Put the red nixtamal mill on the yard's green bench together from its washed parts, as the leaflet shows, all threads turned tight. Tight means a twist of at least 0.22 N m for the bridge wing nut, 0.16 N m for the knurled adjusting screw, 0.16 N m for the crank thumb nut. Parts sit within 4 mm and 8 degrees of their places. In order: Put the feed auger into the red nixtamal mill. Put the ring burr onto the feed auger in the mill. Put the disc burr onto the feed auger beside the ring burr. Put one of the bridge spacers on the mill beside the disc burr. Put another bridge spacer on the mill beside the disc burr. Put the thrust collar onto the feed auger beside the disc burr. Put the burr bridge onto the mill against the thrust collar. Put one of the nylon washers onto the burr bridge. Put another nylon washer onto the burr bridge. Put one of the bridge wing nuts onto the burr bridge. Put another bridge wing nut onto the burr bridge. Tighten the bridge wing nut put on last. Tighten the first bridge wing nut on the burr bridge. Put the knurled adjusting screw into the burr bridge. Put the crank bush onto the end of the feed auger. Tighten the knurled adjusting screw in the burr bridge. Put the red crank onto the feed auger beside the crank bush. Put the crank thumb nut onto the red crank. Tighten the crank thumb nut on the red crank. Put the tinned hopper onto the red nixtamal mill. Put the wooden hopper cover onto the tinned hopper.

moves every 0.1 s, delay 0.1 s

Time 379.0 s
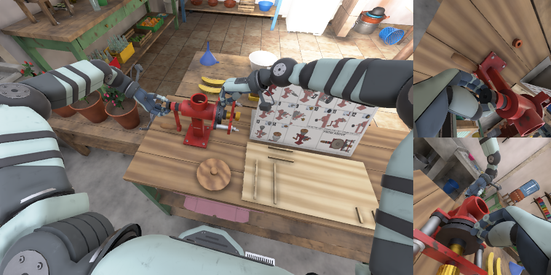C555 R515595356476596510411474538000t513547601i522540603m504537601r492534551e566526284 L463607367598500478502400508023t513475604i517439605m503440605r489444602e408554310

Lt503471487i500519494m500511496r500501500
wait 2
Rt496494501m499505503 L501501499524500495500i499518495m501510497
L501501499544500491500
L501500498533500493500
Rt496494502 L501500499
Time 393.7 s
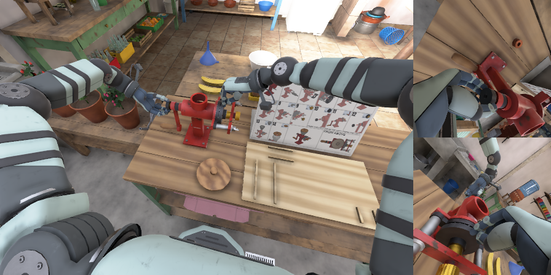C555 R515594356476596510411473538000t513544598i522540604m504535599r492534551e566526284 L463606367598500478502400508028t513478605i518437606m504438605r489447602e408554310

Lt501490497i500508498m500504499r500495500
Lt502478492i500515497m500507498
Lt503470487i499519495m500510497
hold
Li499520494m500510497r500501500
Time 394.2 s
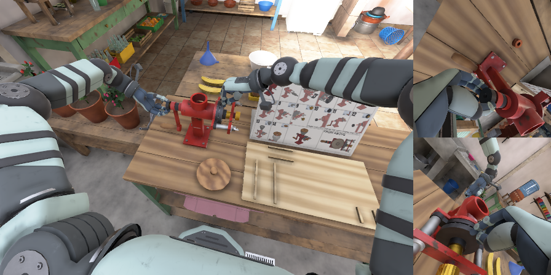C555 R515594356476596510411473538000t513544598i522540604m504535599r492534551e566526284 L463606367598500478502400508023t513475604i518438605m503440605r489444602e408554310

hold
Lm501510497
L500501499504500499500
L500502499523501494500
L501501499541500491500
L500500499532499493500t503470486i500518495m501508497
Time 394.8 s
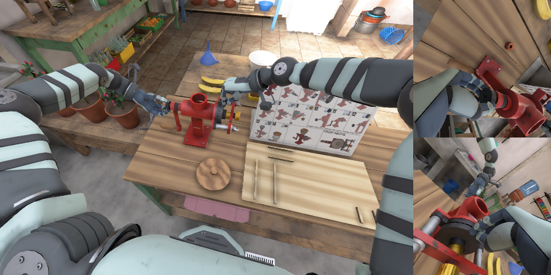C555 R515594356476596510411473538000t513544598i522540605m504535599r492534551e566526284 L463606367597500477495403477023t513476604i518439605m503441605r489445602e398557303

hold
L501500501502500500500
hold
L501500500
L501500500504500499500
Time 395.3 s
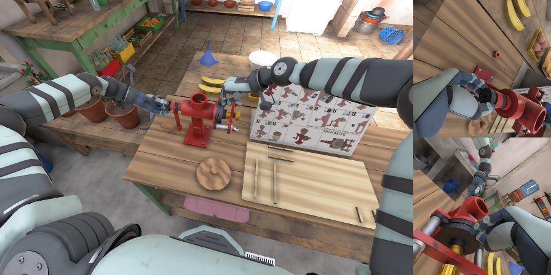C555 R515594356476596510411473538000t513544598i523541605m504535599r492534551e566526284 L463606367597500478493406467023t511475604i519439605m504440605r489445602e396558301

L501501500524500495500t506471487m500510497
L501501500541500491500
L500501500532500493500
hold
hold
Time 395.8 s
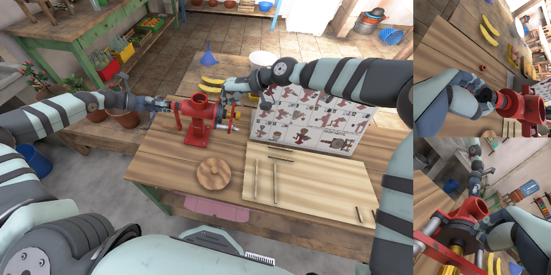C555 R515594356476596510411474538000t513544598i523540605m504535599r492534551e567526284 L463606367597500477484429431022t512475604i519440605m503441605r489445602e389564295

hold
hold
L501500501524500495500
L501500501544500491500
L500500500533499493500
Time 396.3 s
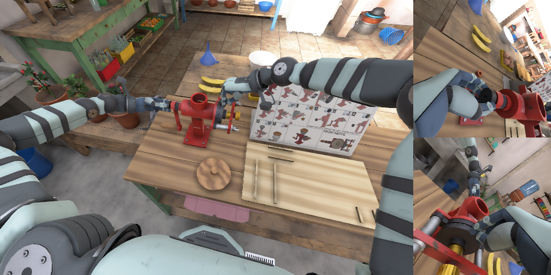C555 R515594356476596510411473538000t513544598i523541605m504535599r492534551e567526284 L463606367597501477481448417022t512475604i519440605m503441605r489445602e388566294

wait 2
Lt506470486m501508497
Ri503504501 Lt504477491i498514496m501506498
Lt501492498i499505499m500502499
Lt499500500i501500500m499500500
Lt500501500i501499500m500499500r500499500
Lr500498500
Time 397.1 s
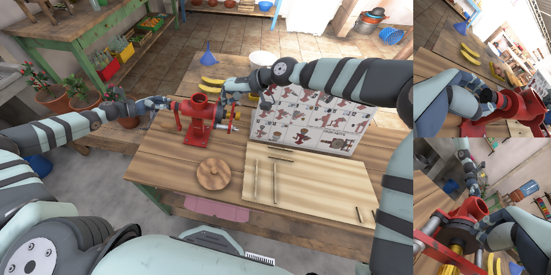C555 R515594356475596510411473538000t513544598i523541605m504535599r492534551e567526284 L463606367598500478479466408026t512478605i519438605m503440605r489445602e387570292

Lt501500500i500499500m500499500r500498500
Lt501502500i500497500m500497500r500496500
Lt501508500i499494500m500492500r500492500
Lt501513499i499491500m500490500r500489500
Lt500510500m500493500r500491500
Lt500505500i499497500m500498500
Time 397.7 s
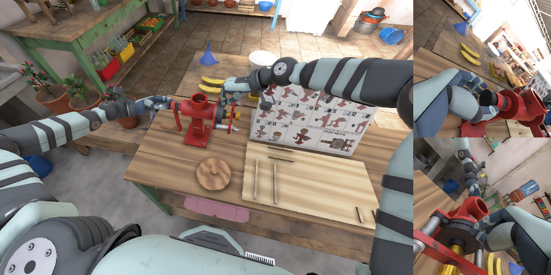C555 R515594356475596510411473538000t513544598i523541605m504535599r492534551e567526284 L463606367598500478479466408045t513488604i519430605m503431605r489434602e387570292

Lt500501500i499501500m500501500
Li499502500
Rm500507504 Li500502500
hold
Ri502504501 Li500501500
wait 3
L501499500
L502499500
hold
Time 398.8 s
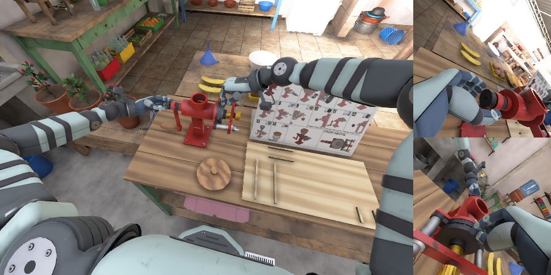C555 R515594356475596510411473538000t514544598i523541604m504535599r492534551e567526284 L463606367598500478479466408047t513490604i518431605m503431605r489431602e388570292

hold
hold
L500500500489500502500t500498500i500501500r500501500
L500500500477500504500t500493500i500504500m500502500
Rm499506504 L501499499467500507500t500498500i500501500m501500500
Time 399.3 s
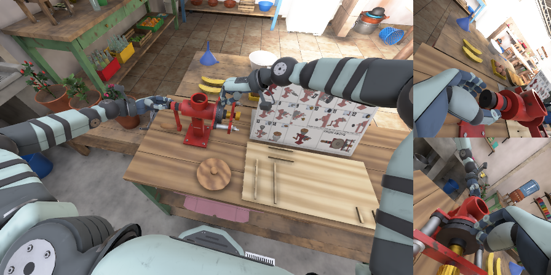C555 R515594356476596510411473538000t514544598i523541604m504535599r492534551e567526284 L464606368598500478481451415043t513488604i518433605m503431605r489432602e388568293

L501499499459500509500t500501500m500501500
L501499500455500510500
Ri502503502 L501499500454501511500
L501499500458501510500
L501499500464500508500
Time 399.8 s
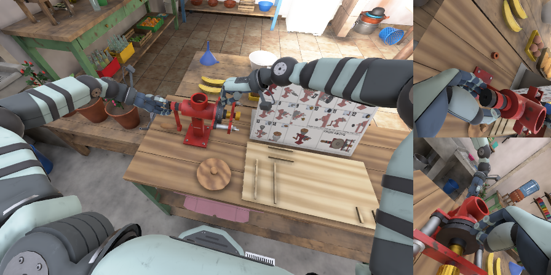C555 R515594356476596510411473538000t513544598i523541605m504535599r492534551e567526284 L463606367597500478493405470044t513489604i518433605m503432605r489432602e395558301

L500500499472500506500
L500499499481500504500
L501499500490500502500
L501500500497501501500
hold
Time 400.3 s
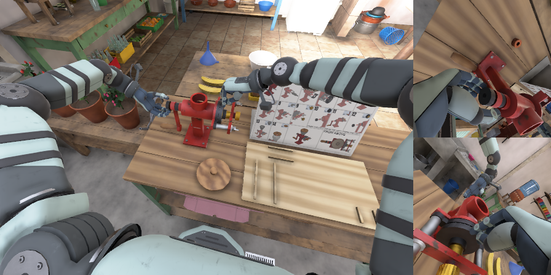C555 R515594356475596510411473538000t513544598i523541605m504534599r492534551e566526284 L463606367598500478502400509044t513489604i518433605m503432605r489432602e407554310

hold
L501501499
L501502498t500498500i500502500m500502500r500502500
Lt500495500i500505500m500505500r500505500
Li500505500r500505500
Lt500496500i500505500m500505500r500505500
